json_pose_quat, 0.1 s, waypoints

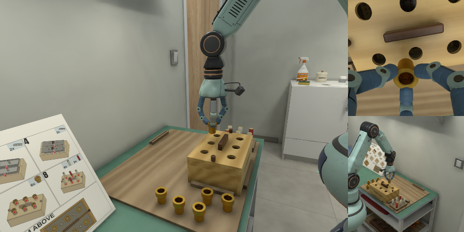R 397 172 175, 0 1 -100, 39 92 1, 24, tips 0 -20 145, 17 10 146, -17 11 146. Base. Camera 42 701 399, 68 -66 -30, -71 -71 -5
{"arm": {"position": [0.397, 0.172, 0.175], "rotation": [0.000, -0.202, -0.979, -0.004], "gripper": 0.024, "thumb": [0.000, -0.020, 0.145], "index": [0.017, 0.010, 0.146], "middle": [-0.017, 0.011, 0.146]}, "base": [0.000, 0.000, 0.000]}

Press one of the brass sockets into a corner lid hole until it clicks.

{"arm": {"position": [0.410, 0.123, 0.157], "rotation": [-0.002, -0.202, -0.979, -0.001], "gripper": 0.010, "thumb": [0.000, 0.008, 0.129], "index": [-0.018, -0.011, 0.118], "middle": [0.017, -0.010, 0.119]}}
